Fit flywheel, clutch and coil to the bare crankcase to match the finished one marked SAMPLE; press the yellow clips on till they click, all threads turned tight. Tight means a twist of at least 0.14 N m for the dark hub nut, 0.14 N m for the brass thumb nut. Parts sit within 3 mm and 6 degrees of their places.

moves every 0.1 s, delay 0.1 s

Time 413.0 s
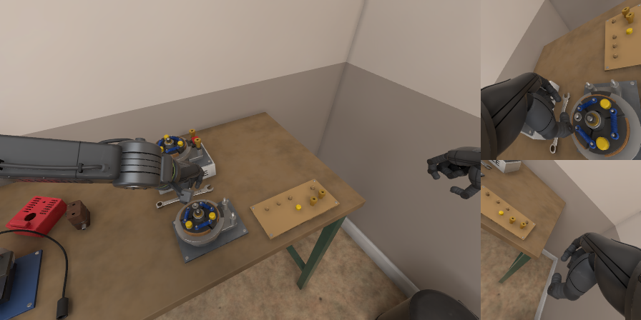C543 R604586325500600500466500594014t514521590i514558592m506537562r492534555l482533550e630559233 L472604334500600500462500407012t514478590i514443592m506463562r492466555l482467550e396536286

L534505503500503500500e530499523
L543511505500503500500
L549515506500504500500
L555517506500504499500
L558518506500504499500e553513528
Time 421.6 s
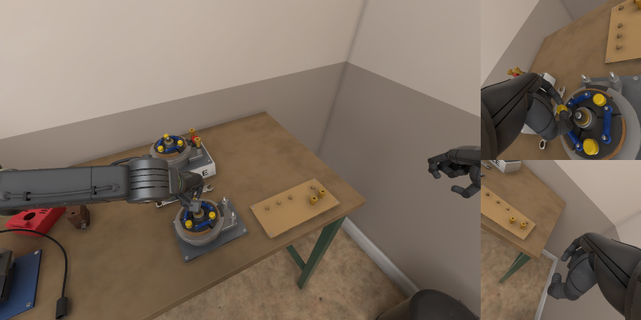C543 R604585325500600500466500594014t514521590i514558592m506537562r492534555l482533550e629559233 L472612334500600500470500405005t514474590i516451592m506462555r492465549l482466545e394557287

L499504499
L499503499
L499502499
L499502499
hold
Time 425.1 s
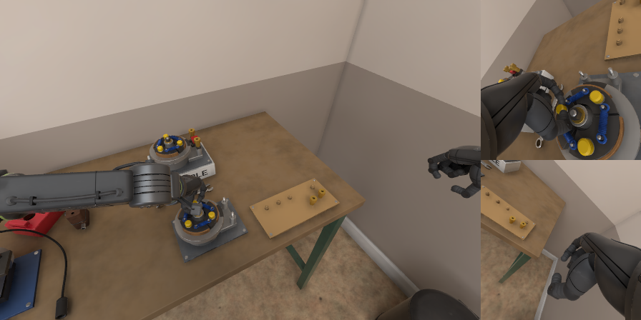C543 R604585325500600500466500594014t514521590i514558592m506537562r492534555l482533550e629558233 L472615334500600500471500404004t515474591i519453592m506463553r492464547l482465543e394558287

Lt500497499i499503498
Lt498500500i499499500
Lt498501500
Lt499502500i500498500
Lt499503500i500497500
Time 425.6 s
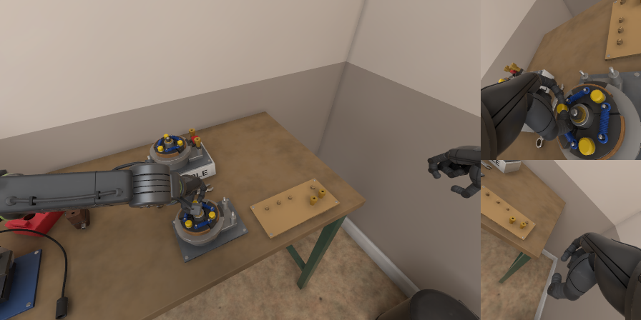C543 R604585325500600500466500594014t514521590i514558592m506537562r492534555l482533550e629559233 L472615334500600500471500404005t515475591i519452592m506463553r492464547l482465543e394558287

Lt499506500i500492500m500501503r500500501l500501502
Lt499506500i498492500m500500505r500500503l501502503
Lt499505500i497495500m500500505r500502505l501502505
Lt499504500i496498499m499500505r500501503
Lt499502500m499500504r500502503
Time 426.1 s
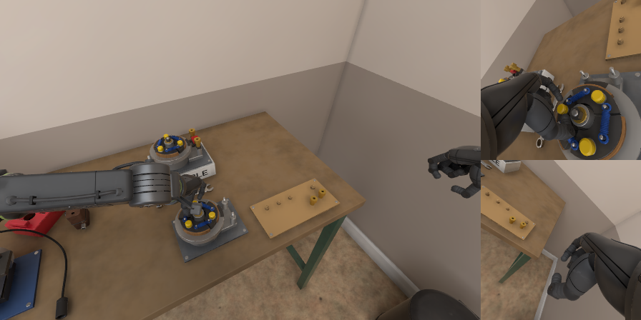C543 R604585325500600500466500594014t514521590i514558592m506537562r492534555l482533550e629559233 L471615334500600500472500404015t514481590i517443592m506463558r492465551l482467547e394558287

L500497498i498500500m500500503r500501503l500500502
L501492498501501500500i499500500m500500502
L501482498t499500500
L500474499t500497501r500500501l500500501
L500470499t501496500
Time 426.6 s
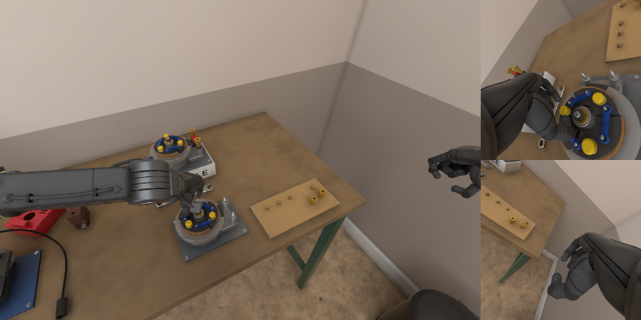C543 R604585325500600500466500594014t514521590i514558592m506537562r492534555l482533550e630559233 L472612334500600500471500404016t513482590i515443592m505463562r492466555l482467550e394557287

L499471499
L499479499
Lt500499500
hold
hold
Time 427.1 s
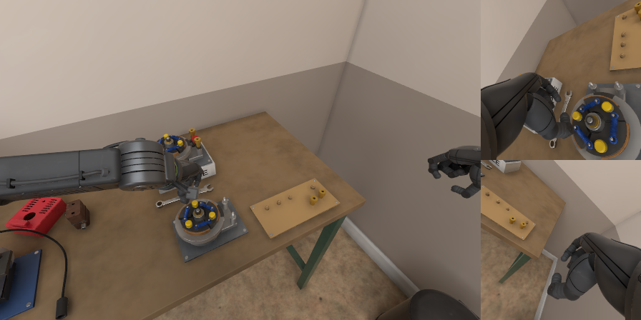C543 R604585325500600500466500594014t514521590i514558592m506537562r492534555l482533550e630559233 L472603334499600500471500404012t514478590i515443592m505463562r492466555l482467550e393553286

hold
hold
hold
L500500499
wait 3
L496495497500499499500t500498500i500503500
L491492495500498499500t500496500i500505500
L483498491500494500500t500496500
L477508489500491500500t500497500i500505500
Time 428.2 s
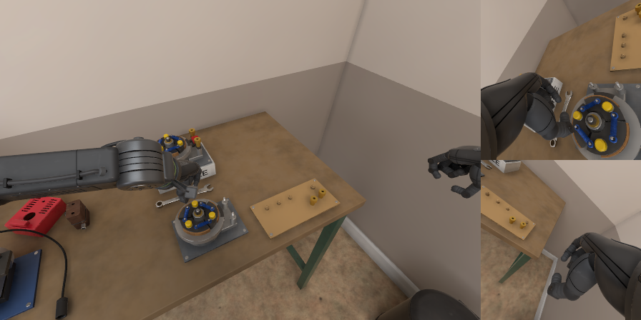C543 R604585325500600500466500594014t514521590i514558592m506537562r492534555l482533550e629559233 L471602334500600500472500404009t514477590i515445592m505463562r492466555l482467550e392553285

L473518488500489500500t500498500i500505500e486505484
L474521488500489500500t500498500i501505500e487508484
L479520489500490500500t500498500e491507488
L484517491500492500500t500497500
L490512494t500497500i500501500
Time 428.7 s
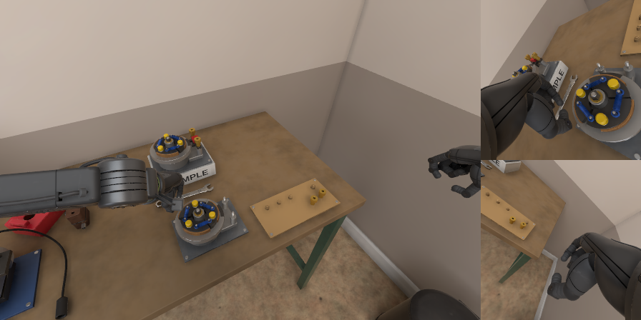C543 R604585325500600500466500594014t514521590i514558592m506537562r492534555l482533550e630558233 L461609329500600500487500401002t514472591i516452592m505463562r492466555l482467550e387555278

L495506497t500498500
Lt500498498i500503498l500500499
Lt500499500i500501500l501500500
Lt500498499i500502499
Lt501496498i501504498m500500498r500500498l500500498
L500503499t500499500i500499500m500500501r499500500l499500500
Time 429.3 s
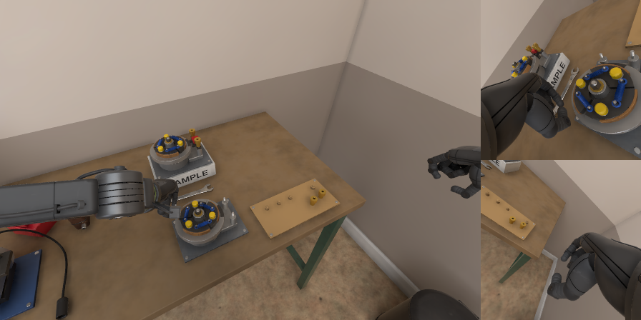C543 R604586325500600500466500594014t514521590i514558592m506537562r492534555l482533550e630559233 L459611328500600500489500401000t515468590i516454591m505463562r492466555l483467550e386556278

L501510499t500500501m500500501r500500501l500500501
L501516499l500500501
L501519499
L501517499500500500500
L503512499
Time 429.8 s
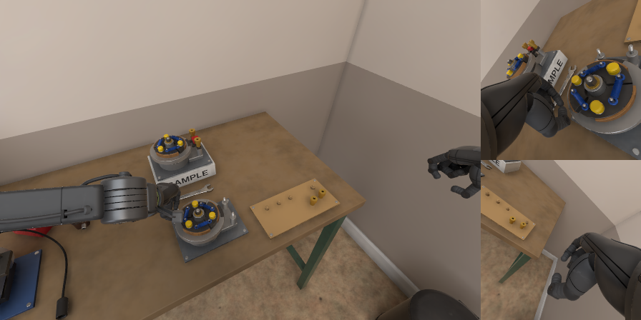C543 R604586325500600500466500594014t514521590i514558592m506537562r492534555l482533550e630559233 L460616328500600500489500401000t515468590i516453591m505464562r492466556l482467550e387559278

L504506499
hold
L501500499
hold
hold
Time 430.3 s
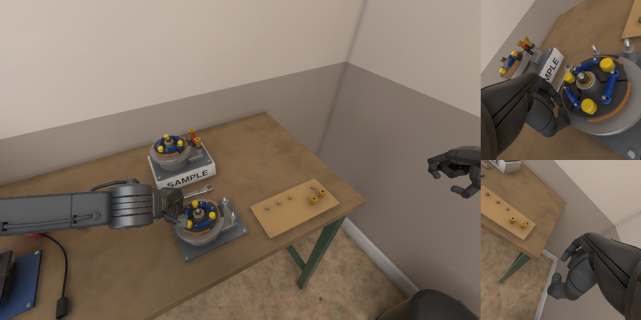C543 R604586325500600500466500594014t514521590i514558592m506537562r492534555l482533550e630559233 L461619328500600500490500401000t515468590i516453591m505464562r492466556l482467550e388560279

hold
L501500499
hold
L502500499
Lt500501501
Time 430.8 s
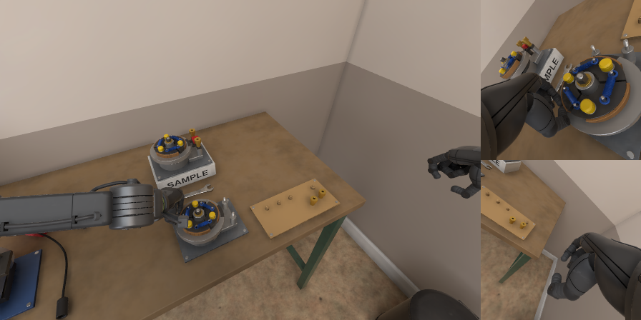C543 R604586325500600500466500594014t514521590i514558592m506537562r492534555l482533550e630559233 L461619328500600500490500401000t515468590i516453591m505464562r492466556l482467550e388561280

L501499499
hold
Li499500501
Lt500499500
hold
L499499499t500499499
L498497499i500500499
L496493499
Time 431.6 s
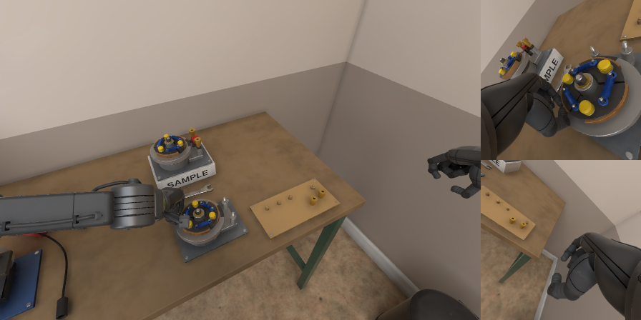C543 R604586325500600500466500594014t514521590i514558592m506537562r492534555l482533550e630559233 L462619328500600500489500401000t514468591i515453592m505464562r492466556l482467550e388560280

L496485499
L497478499
L499470499
L499466499e499481500
L500466499e499477501
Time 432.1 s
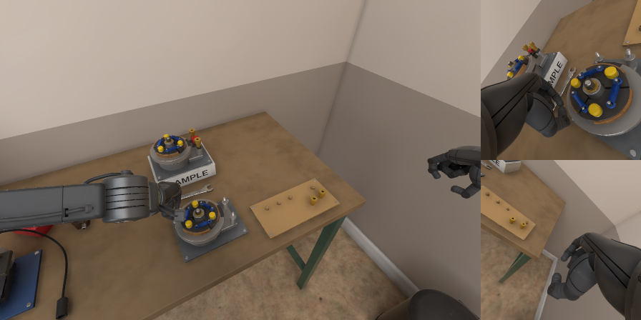C543 R604586325500600500466500594014t514521590i514558592m506537562r492534555l482533550e630559233 L461611328500600500490500401000t514468590i515453591m505464562r492466556l482467550e387556279

Re501498500 L499470500e500475501
L499480499e500482500
Re500501501
hold
hold
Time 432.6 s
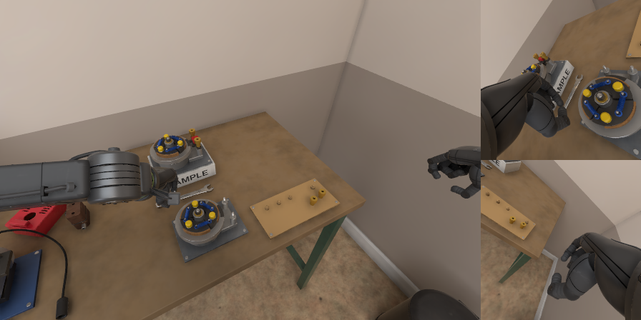C543 R604586325500600500466500594014t514521590i514558592m506537562r492534555l482533550e630558233 L461602328500600500490500401000t514468590i515453591m505464562r492466556l482467550e387550279

hold
hold
R495492499t500505500i500495500 L491498498
R488487500500499500500 L482495497500501500500
R475489502500498499500i501495500 L471492495500502500500
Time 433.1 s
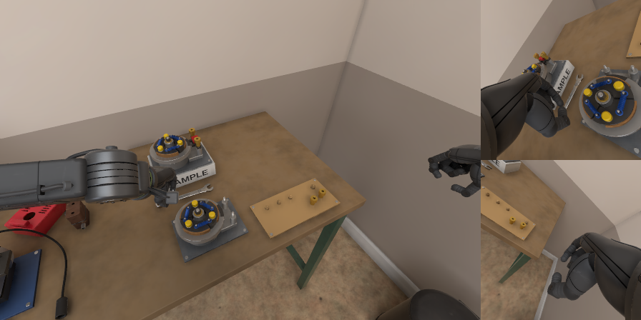C543 R604584325500600500466500594011t514523590i514556592m506537562r492534555l482533550e629558233 L459601328500600500489500401000t514468590i515453591m505464562r492466556l482467550e386549278

R463496503500497499500i501495500 L463491493500503500500
R451505505500495500500t500501500i501495500 L454489492500503500500
R443510506500495500500t500501500i500495500 L448487491500503500500
R437514506500494500500t500502500 L443486491500504500500
R434515506500494501500t500503500i500498500 L440485490500504500500
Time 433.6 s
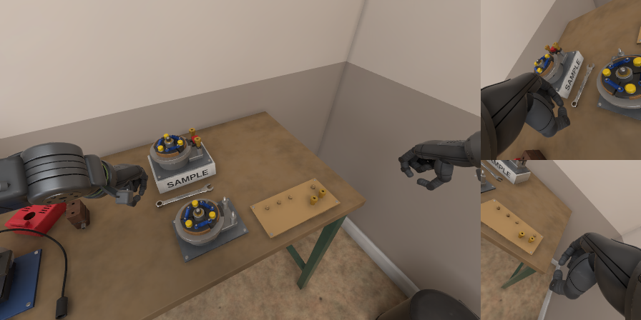C543 R584585328501600500460501592003t514527590i515548592m506537562r492534555l482533550e630553243 L440596325500600500485500401000t514468590i515453591m505464562r492466556l482467550e375550257

R433516506501493501500t500504500 L438485490500504500500
R433517507501493501500t500504500e489478546 L437484490500504500500
R432517507501494501500t500501499i500498499 L437484490500504500500
R433516507500494501500t500501499i500497499m500500498r500500498l500500499 L438484490500505500500
R433516507500494501500i500499500m499500500r499500500l500500501 L441485490500504500500
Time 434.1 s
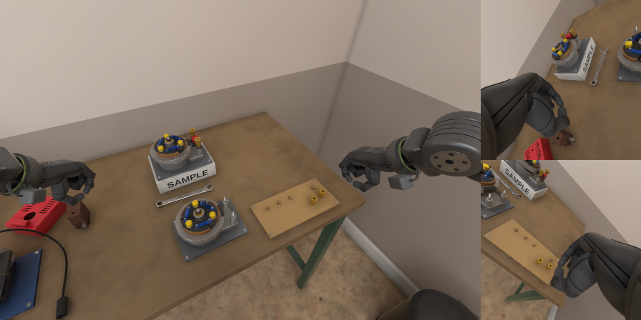C543 R559592331501600500452500588000t514531590i516547591m506537562r492534555l482533550e626546258 L417591322500600500479500402000t514468590i515453591m505464562r492466556l482467550e371552237

R433516507500493500500t500502499i500498499m500500499r500500499l500500499 L445486490500504501500
R432516507501494501500t500501501i500502501m500500501r500500501l500500501e462486559 L451487491500503501500e501507479
R432516507501494501500m500500501 L457489492500503501500
R433516507501494501500 L466491494500503500500
R433516507500493501500 L474493495
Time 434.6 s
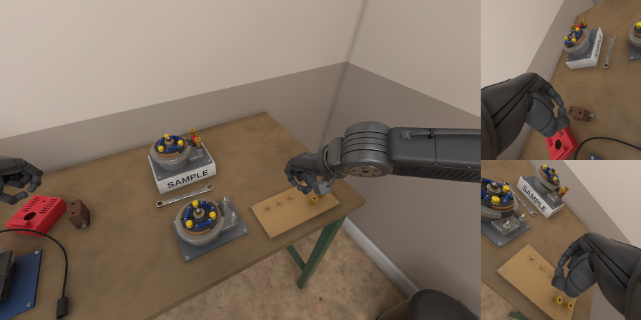C543 R530599334501600500445501583000t515532590i516547592m505537562r492534555l482533550e613539282 L395585318500600500474500403000t514468590i515453591m505464562r492466556l482467550e372554225

R433516507500493501500e446502547 L484495497
R434516507501494501500e444504542
R436515507501494501500
R439514506501495501500
R446512506501495501500
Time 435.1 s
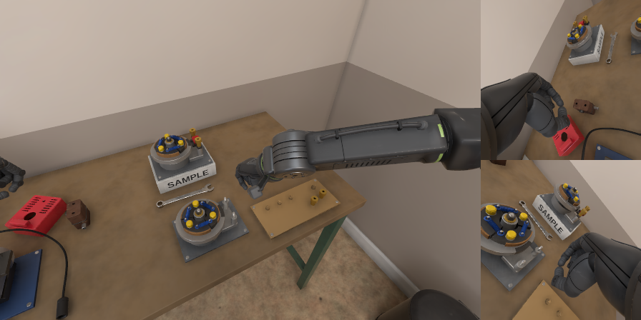C543 R500606337501600499436501577000t515532591i516547592m505537562r492534555l482533550e586540304 L390584317500600500473500404000t514468590i515453591m505464562r492466556l482467550e372555223

R453511505501496501500
R464511504501497500500
R474510503501498500500e473507509
R485507502e484504505
R493503501501499501500e493500502
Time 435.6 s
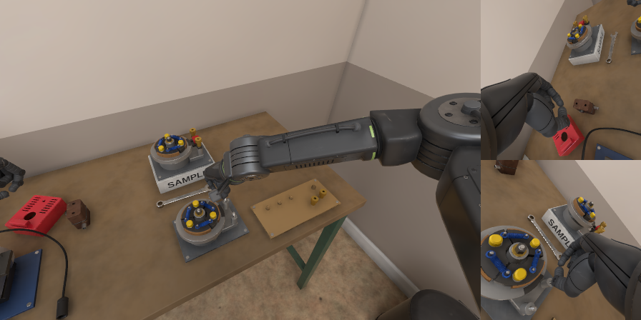C543 R486610339501600500433501574000t515532591i516547592m505537562r492534555l482533550e574544309 L390584317500600500473500404000t514468590i515453591m505464562r492466556l482467550e372555223

Re496501501
hold
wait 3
R503499499 L502498499
hold
hold
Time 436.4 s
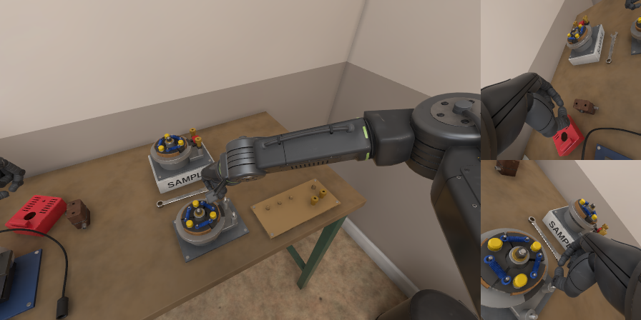C543 R484611339500600500433500574000t515532591i516547592m505537562r492534555l482533550e572544310 L390584317500600500473500404000t514468590i515453591m505464562r492466556l482467550e372555223

hold
hold
R500507499
R500513498
R501518497
R501518497
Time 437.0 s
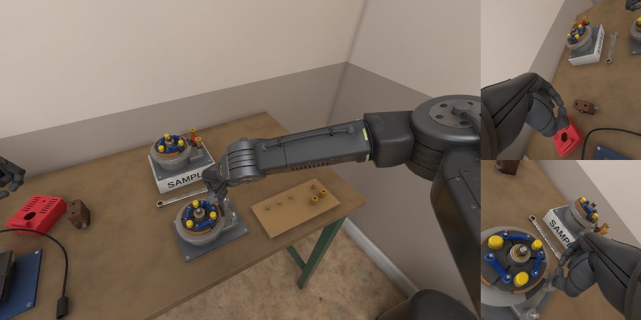C543 R485614339500600500433500574000t515532591i516547592m505537562r492534555l482533550e572546310 L390584317500600500473500404000t514468590i515453591m505464562r492466556l482467550e372555223

R500514497
R499510496
hold
hold
hold
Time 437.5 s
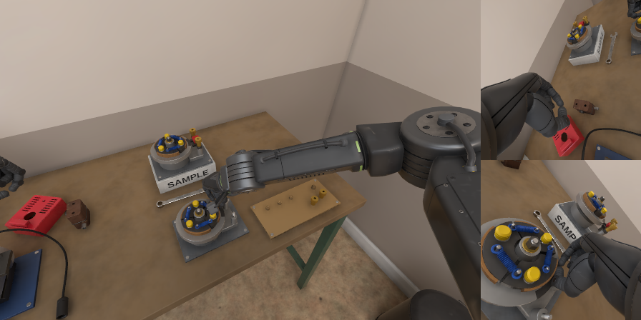C543 R484619338500600500433500574000t514532591i516547592m505537562r492534555l482533550e571549310 L390584317500600500473500404000t514468590i515453591m505464562r492466556l482467550e372555223

hold
R500499499
hold
R500499498
hold
R500500497
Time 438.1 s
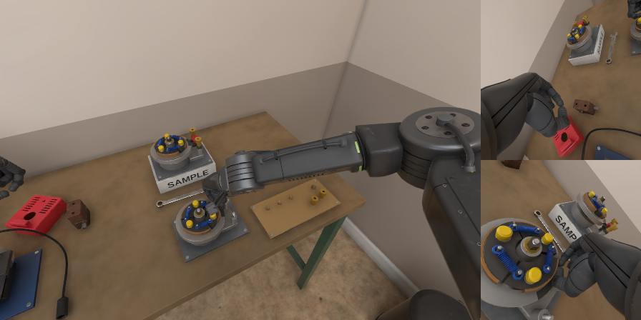C543 R484619338500600500433500574000t514532590i516547592m505537562r492534555l482533550e571549310 L390584317500600500473500404000t514468590i515453591m505464562r492466556l482467550e372555223

R499500497t501500500
hold
R500499498
hold
hold
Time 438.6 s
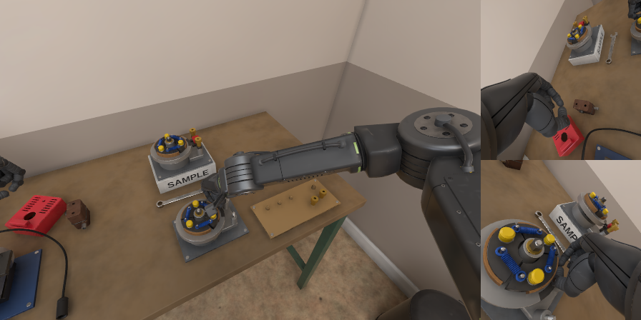C543 R484619337500600500433500574000t514532590i516547592m505537562r492534555l482533550e570550310 L390584317500600500473500404000t514468590i515453591m505464562r492466556l482467550e372555223

hold
R502497501
R503493502
R503485502
R502478501e500484499
R501470500e501479498
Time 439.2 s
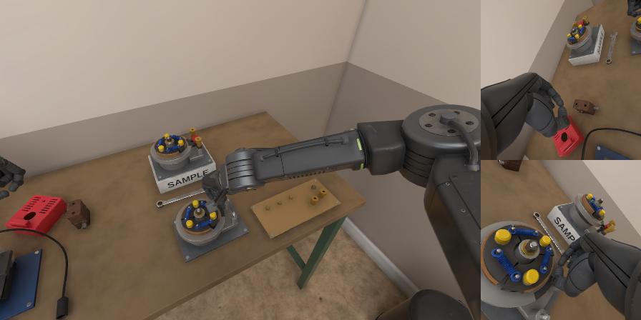C543 R484616338500600500433500574000t515532590i516547592m505537562r492534555l482533550e571549310 L390584317500600500473500404000t514468590i515453591m505464562r492466556l482467550e372555223

R501465499e502476497
R501465499
R501469499
R501480499
hold
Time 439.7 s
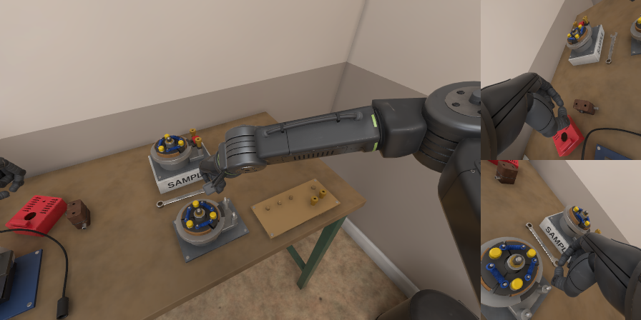C543 R484602338500600500433500574000t515532590i516547592m505537562r492534555l482533550e572539309 L390584317500600500473500404000t514468590i515453591m505464562r492466556l482467550e372555223

hold
hold
hold
R498496499500495500500
R494495500500489500500
R490503500500478500500
